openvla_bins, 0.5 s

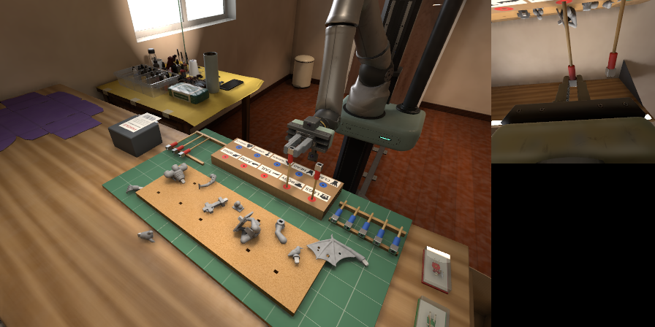R 108 -31 593, -57 43 -70, 82 35 -46, 13. Base. Camera 491, 0 -79 -61

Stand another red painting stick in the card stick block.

128 136 133 128 136 134 1 128 128 128
